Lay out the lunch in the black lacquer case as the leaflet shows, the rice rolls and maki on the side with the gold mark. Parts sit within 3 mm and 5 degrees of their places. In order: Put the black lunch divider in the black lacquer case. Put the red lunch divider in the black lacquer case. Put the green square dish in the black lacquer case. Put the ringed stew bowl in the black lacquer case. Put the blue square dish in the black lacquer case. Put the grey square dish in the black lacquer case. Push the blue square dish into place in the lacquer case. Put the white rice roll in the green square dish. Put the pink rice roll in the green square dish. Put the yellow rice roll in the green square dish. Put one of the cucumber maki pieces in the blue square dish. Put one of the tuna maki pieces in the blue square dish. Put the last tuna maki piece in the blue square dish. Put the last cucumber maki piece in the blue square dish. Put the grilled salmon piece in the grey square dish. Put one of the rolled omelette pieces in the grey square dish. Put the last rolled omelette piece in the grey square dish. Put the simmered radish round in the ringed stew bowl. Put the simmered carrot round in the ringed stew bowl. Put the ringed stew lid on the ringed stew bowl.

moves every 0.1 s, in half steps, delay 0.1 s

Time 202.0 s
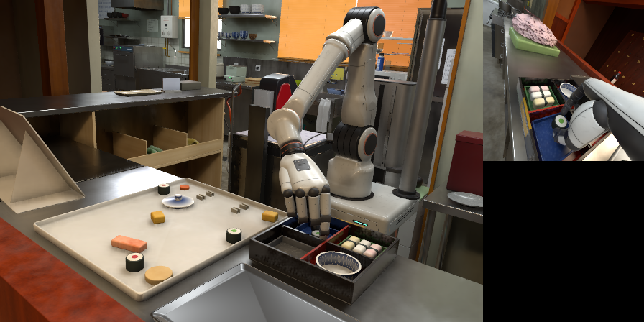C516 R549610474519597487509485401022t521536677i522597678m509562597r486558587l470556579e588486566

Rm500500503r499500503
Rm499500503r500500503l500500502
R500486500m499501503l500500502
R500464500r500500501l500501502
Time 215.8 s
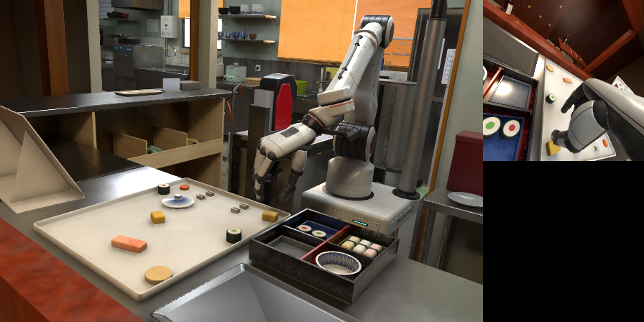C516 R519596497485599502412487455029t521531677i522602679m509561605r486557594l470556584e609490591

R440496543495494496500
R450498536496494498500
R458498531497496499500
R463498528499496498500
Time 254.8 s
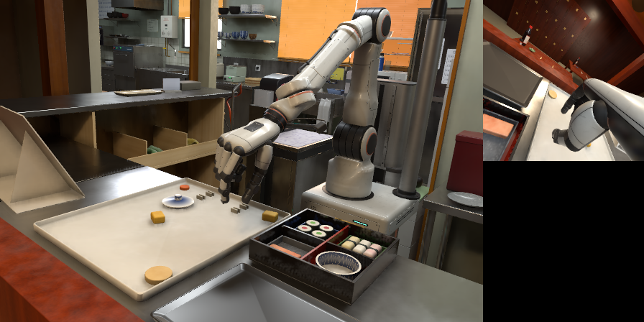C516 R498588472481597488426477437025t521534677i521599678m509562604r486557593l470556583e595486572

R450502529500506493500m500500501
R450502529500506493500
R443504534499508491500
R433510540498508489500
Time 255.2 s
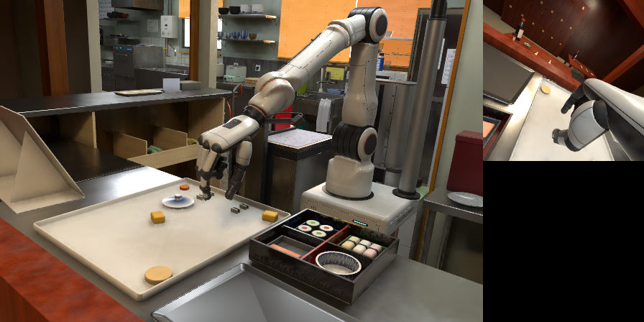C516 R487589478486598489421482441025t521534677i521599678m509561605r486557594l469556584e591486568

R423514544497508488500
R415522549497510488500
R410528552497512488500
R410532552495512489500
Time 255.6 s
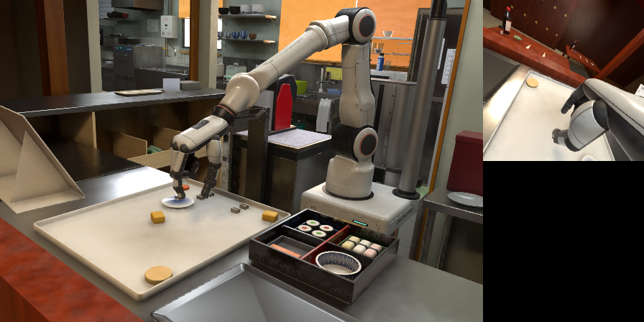C516 R469593487496599488416490447025t521534677i521599678m509561605r486557594l469556584e580487563

R412534551495512489500
R418532547498512489500
R429528540499510491500
R446520531498508494500
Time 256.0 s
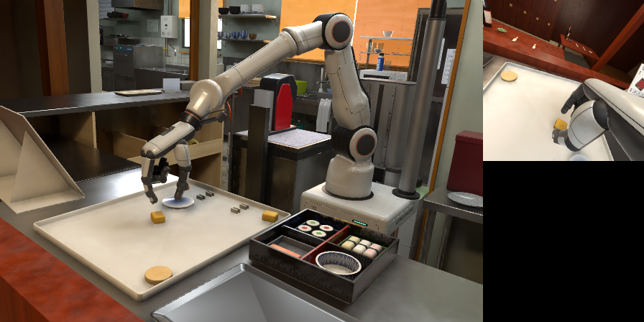C516 R450601497505599485411498454025t521534677i521599678m509561605r486557594l469556584e563492559

R466512521498506497500
R488504510
hold
hold
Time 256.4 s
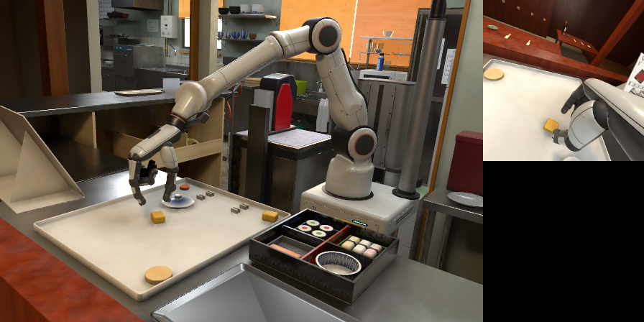C516 R444604501508598484410500457025t521534677i521599678m509561605r486557594l469556584e555495558

hold
hold
hold
R503496501
hold
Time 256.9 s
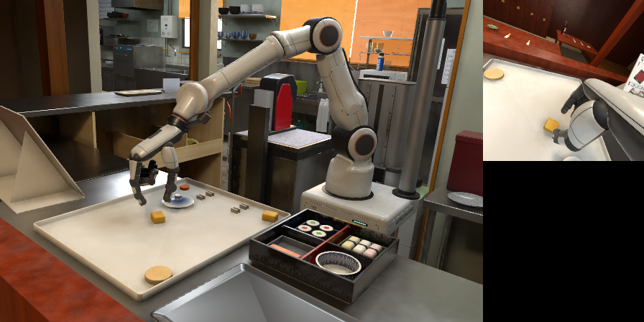C516 R444604501507598484410500457025t521534677i521599678m509561605r486557594l469556584e556495558

hold
R503498501
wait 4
R502500499
R506512491
R512524485
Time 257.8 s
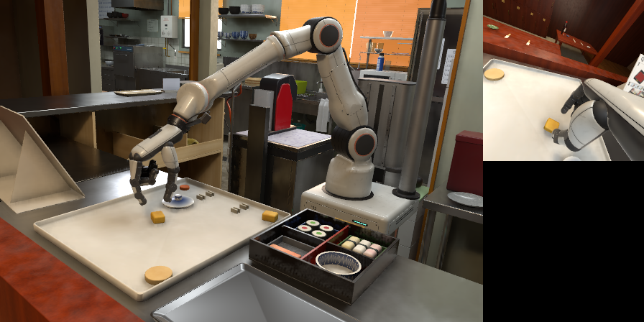C516 R444604501507598484410500457025t521534677i521599678m509561605r486557594l469556584e556495558

R511530488
R505528497
R503528501
R503524501
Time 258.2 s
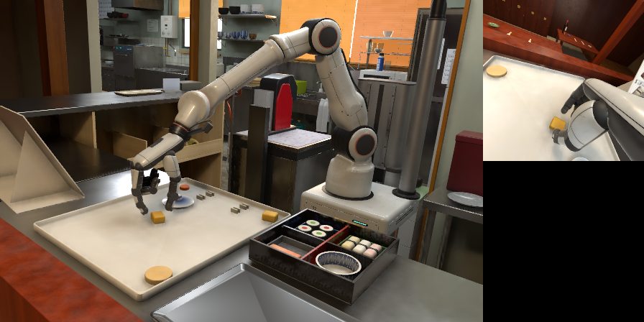C516 R446610499507598484410500457025t521534677i521599678m509561605r486557594l469556584e554496557

R503512501500502500500
hold
R501498502
Rt500503500i500498500
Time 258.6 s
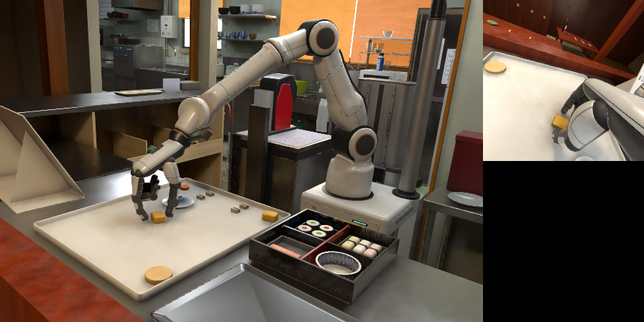C516 R446613499507598484409500458025t521534677i521599678m509561605r486557594l469556584e553497556

Rt500509500i500493500
Rt500512500i500489500
Rt500511500i500489500
Rt500500499i500497500
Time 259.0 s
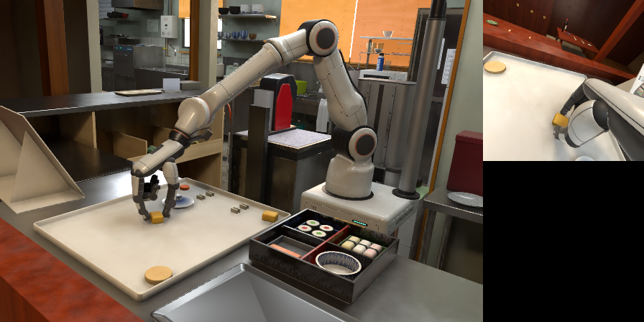C516 R446613499507598484409500458013t521542677i521593678m509561605r486557594l469556584e553497556

Rt500502499i500497499m500500499r500500499
Rt501504498i501496498m500500496r500500496l501501496
Rt501507499i501495499m500499495
Rm500500495r500500496l501501496
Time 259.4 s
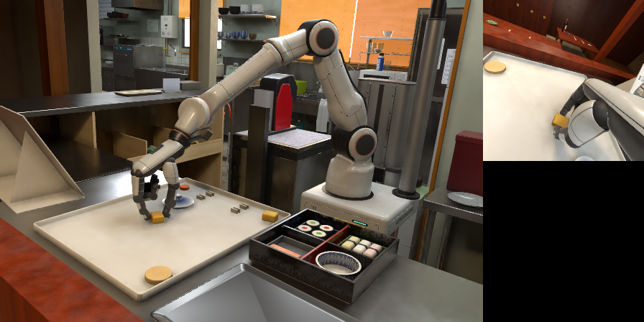C516 R446613499507598484409500458013t521542677i522591678m509562603r486557591l470556582e553497556

Ri500495499m500500495r500500496l500501497
Rm500500496r500501496l500501497
R506496498m500500496r500501496l500501497
R525492494502496499500
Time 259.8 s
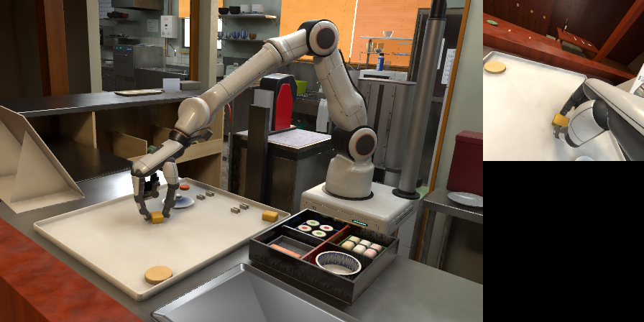C516 R446613499507598484409500458012t521543677i522592678m509562597r486557586l469558578e553497556

R549486488502492499500m500501498r500502498
R573480480502490496500
R588476475504488495500
R599474473503486493500
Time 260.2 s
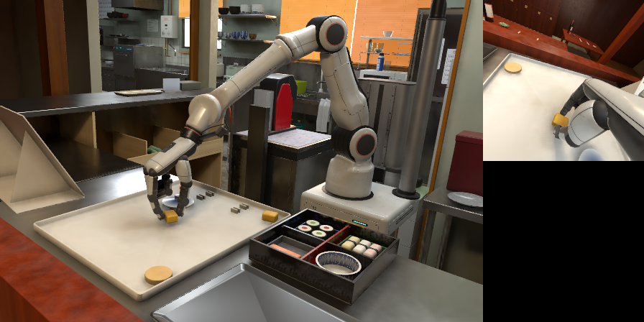C516 R458610495510599486412502453013t521543677i522592678m509563595r486559584l469558576e559494557

R602474474505486492500
R601474472505486492500
R600474470504486491500
R601474472504486491500
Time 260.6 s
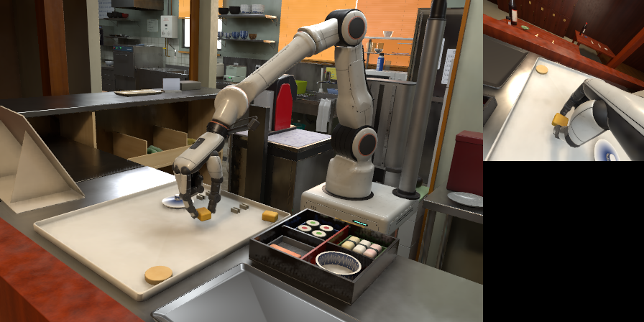C516 R483604488515598491418507443013t521543677i522592678m509563595r486559584l469558576e576488561

R602474471504486491500
R601476469504484491500
R599478466504484491500
R598482460504486491500
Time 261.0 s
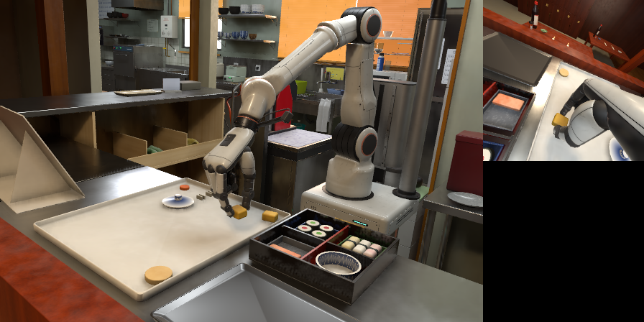C516 R502600483520598495424512436013t521543677i522592678m509563595r486559584l469558576e585486564

R595488452505486492500
R590494441506484491500
R584500435506486491500
R574502434505488492500
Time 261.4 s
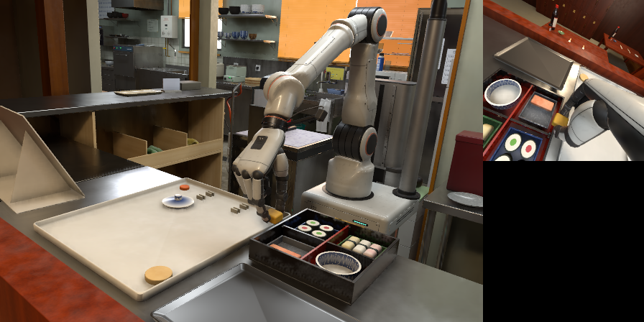C516 R523598471524597502432518429013t521543677i522592678m509563595r486559584l469558576e590486567

R566502440503488493500
R551502454501490494500
R535502469500494496500
R516500485
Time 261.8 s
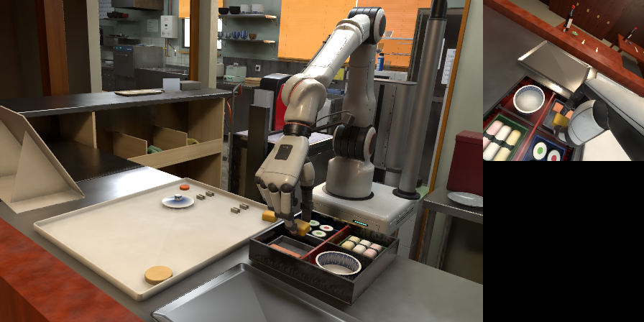C516 R536599460527596507438522424013t521543677i522592678m509563595r486559584l469558576e588486562

R504498495
R500498500
hold
hold
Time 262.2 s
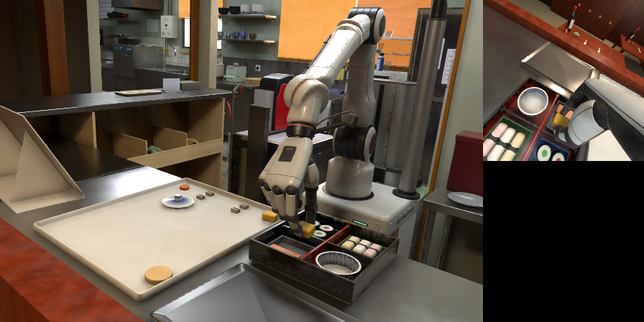C516 R537599458528596507439523424013t521543677i522592678m509563595r486559584l469558576e587487561

hold
R499500503
R498500504
hold
hold
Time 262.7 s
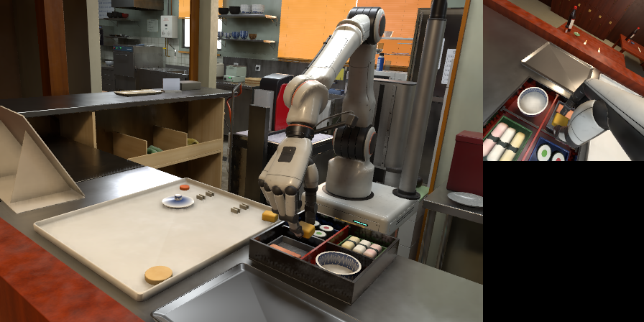C516 R537599459528596506439523424013t521543677i522592678m509563595r486559584l469558576e587487561

hold
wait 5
R497512499
R495526496
R496530498
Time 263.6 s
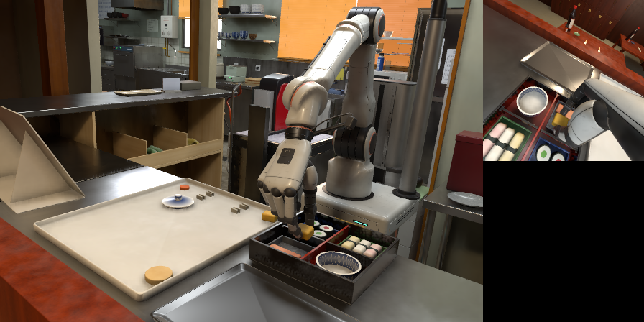C516 R537601458528596506439523424013t521543677i522592678m509563595r486559584l469558576e587487560

R498524501
R499518503
R500514504
R499508503498500501500
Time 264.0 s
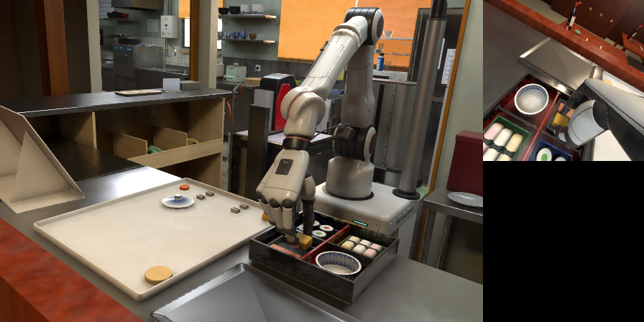C516 R536606458528596507439523424013t521543677i522592678m509563595r486559584l469558576e585487557

R501502502
R501498502
hold
hold
Rt500503499i500497499
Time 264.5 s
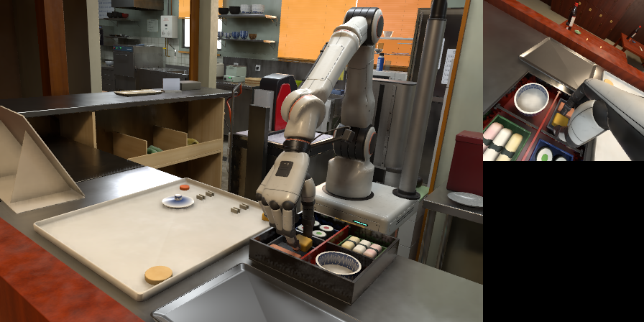C516 R536607458528596506439522424013t521543677i522592678m509563595r486559584l469558576e585487557

Rt501500500i500499500
Rt500499500i500501500
Rt500498500i500502500
Rt500498500i500502500
Rt500498500i500502500
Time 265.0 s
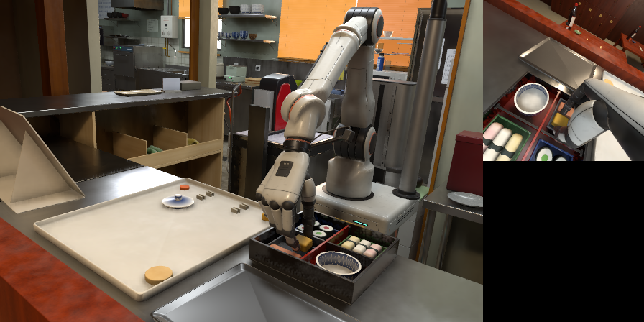C516 R536607458528596506439522424016t521541677i522594678m509563595r486559584l469558576e585487557

Rt500498500i500501500m500500503r500499502l500499502
Rr500499503l501498504
Ri500499500m500500503l501498505
Rm500500503r500500503l501499505
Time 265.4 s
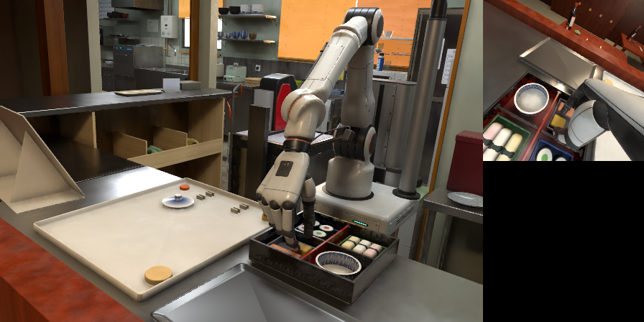C516 R536607458528596506439522424019t521539677i522595678m509562597r486558587l469556579e585487557

Rm500500503r500500503l501499503
Rm500500503r500500503l500500503
Rm499500503r500500503
R499486503m499500503r500500503
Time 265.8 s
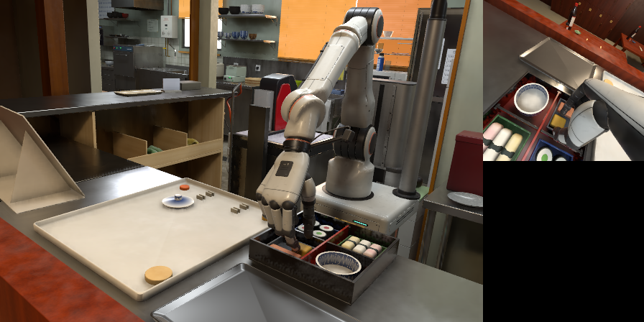C516 R536607458528596506439522424018t521539677i522595678m509562600r486558590l470555584e585487557

R499464503m500500503r500499502
R495450518498498501500t500498500i499501500m500500503r500499502
R487452544495494503500m500500503
R478466570493490504500
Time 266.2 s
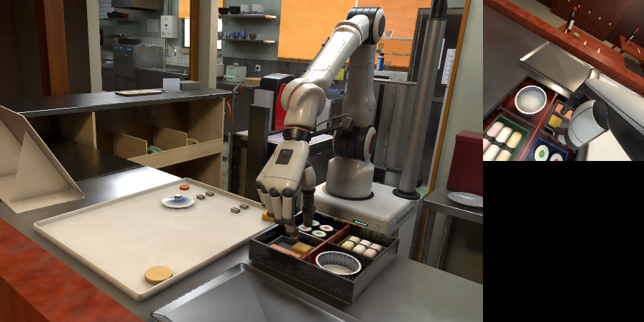C516 R535599462526596505440520422020t521537677i521596679m509562605r486557594l469556584e589486564

R473482588492488505500
R469498597492486505500
R470506599492486505500
R469512597492486505500
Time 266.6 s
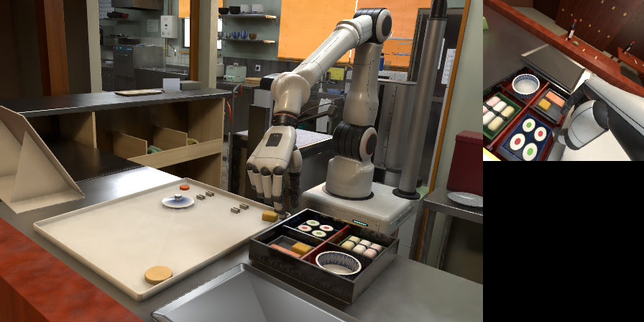C516 R529597479521598500446512417021t521537677i521596679m509562605r486557594l469556584e595486572

R468518596492486505500
R469522590492486505500
R473522581493488504500
R478520566495490503500
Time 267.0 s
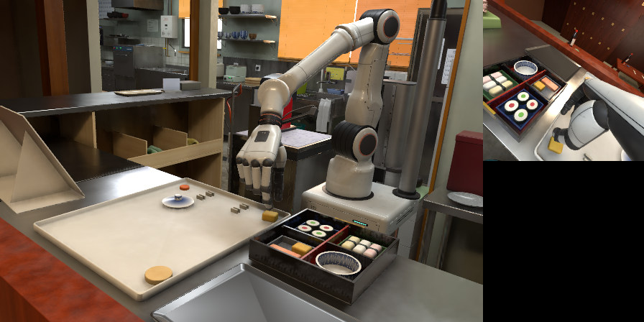C516 R522600499517598494455503411021t521537677i521596679m509562605r486557594l469556584e602486575

R483516548497492502500
R490510530
R497506514
hold
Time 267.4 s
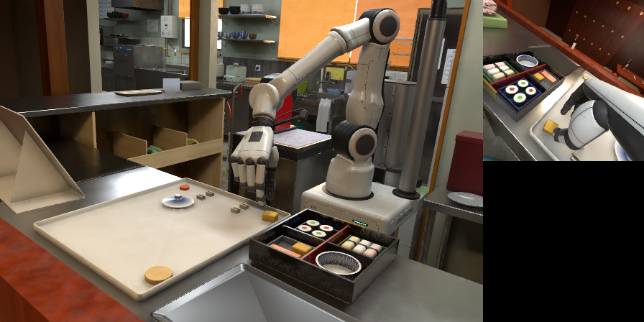C516 R519603508515598492459499409021t521537677i521596679m509562605r486557594l469556584e601486573

hold
hold
hold
hold
Ri501500500m499500500
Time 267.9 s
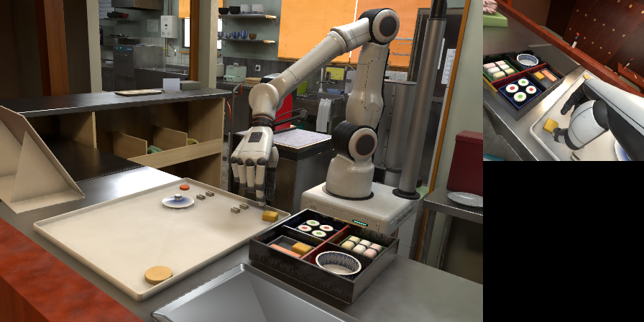C516 R519603508516599493459500409021t521537677i522596679m508562605r486557594l469556584e601486573

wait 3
R510512496
R517526494
R516532495
R508530497
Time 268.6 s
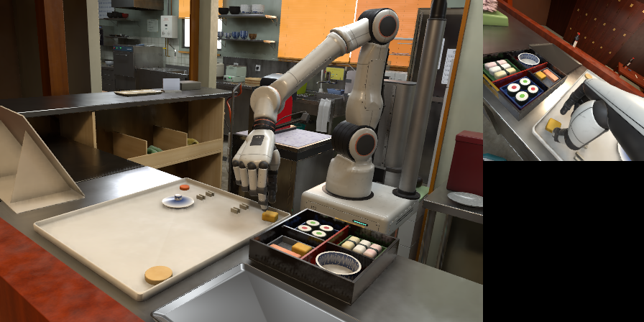C516 R520606508516598493459500409021t521537677i522596679m508562605r486557594l469556584e600486573

R503528501
R501524502
R500514500
R499506498
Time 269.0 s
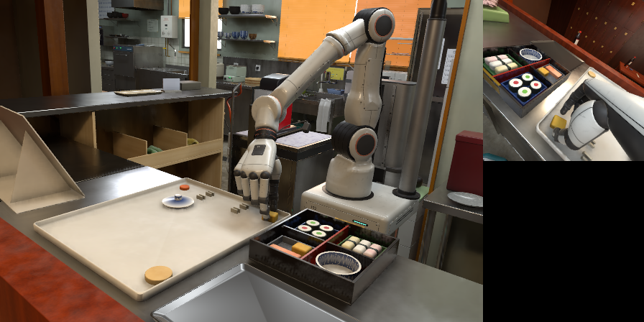C516 R521613507516598493459500409021t521537677i522596679m508562605r486557594l469556584e596486571

hold
hold
Rt500504500i500496500
Rt500510500i500490500
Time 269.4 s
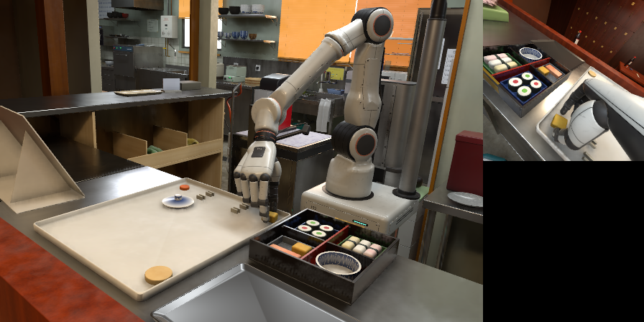C516 R521613507516598493459500409020t521537677i522596679m508562605r486557594l469556584e595486571

Rt500503499i500497499
Rt501506499i501494498m500500497r500500497l501500498
Rm500500495r500500496l501501496
Ri500495499r500500496
